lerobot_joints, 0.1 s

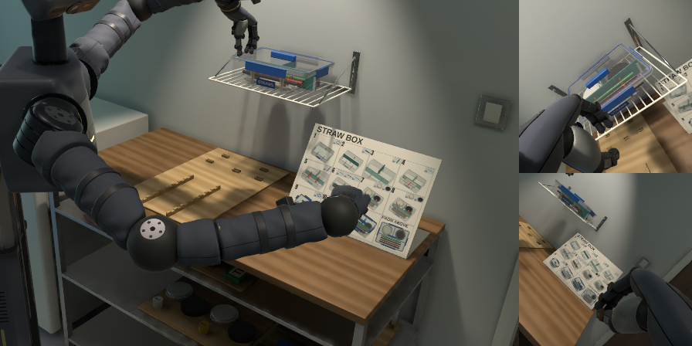R joints 62 52 -48 63 126 -66 -68, 648 -303 1105, 23 45 -86, 40 77 50, 0, tips 15 44 124, 24 53 125, 6 53 125, -10 42 60, -22 41 55. L joints 130 54 -102 98 78 -104 81, 535 347 1306, 0 0 -100, -69 -72 0, 30, tips 15 -24 124, 24 -69 125, 6 -69 125, -10 -40 66, -21 -38 59. Torso joints 769. Base. Camera 263 -1302 1705, 18 89 -43, 98 -17 6
{"right_j1.pos": 62.0, "right_j2.pos": 51.8, "right_j3.pos": -47.6, "right_j4.pos": 63.3, "right_j5.pos": 126.0, "right_j6.pos": -66.3, "right_j7.pos": -68.4, "right_grip.pos": 0, "right_thumb_x.pos": 15.1, "right_thumb_y.pos": 44.3, "right_thumb_z.pos": 123.8, "right_index_x.pos": 23.6, "right_index_y.pos": 52.7, "right_index_z.pos": 125.2, "right_middle_x.pos": 6.5, "right_middle_y.pos": 52.7, "right_middle_z.pos": 125.2, "right_ring_x.pos": -10.2, "right_ring_y.pos": 41.6, "right_ring_z.pos": 60.1, "right_little_x.pos": -21.7, "right_little_y.pos": 40.6, "right_little_z.pos": 54.7, "left_j1.pos": 130.5, "left_j2.pos": 53.9, "left_j3.pos": -102.4, "left_j4.pos": 98.3, "left_j5.pos": 78.0, "left_j6.pos": -104.4, "left_j7.pos": 81.1, "left_grip.pos": 31, "left_thumb_x.pos": 14.8, "left_thumb_y.pos": -24.1, "left_thumb_z.pos": 123.9, "left_index_x.pos": 23.9, "left_index_y.pos": -69.0, "left_index_z.pos": 124.9, "left_middle_x.pos": 6.0, "left_middle_y.pos": -69.3, "left_middle_z.pos": 125.1, "left_ring_x.pos": -9.8, "left_ring_y.pos": -40.3, "left_ring_z.pos": 65.9, "left_little_x.pos": -21.3, "left_little_y.pos": -38.4, "left_little_z.pos": 59.1, "t1.pos": 769.0, "forward.pos": 0.0, "left.pos": 0.0, "turn_left.pos": 0.0}

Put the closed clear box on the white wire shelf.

{"done": true}
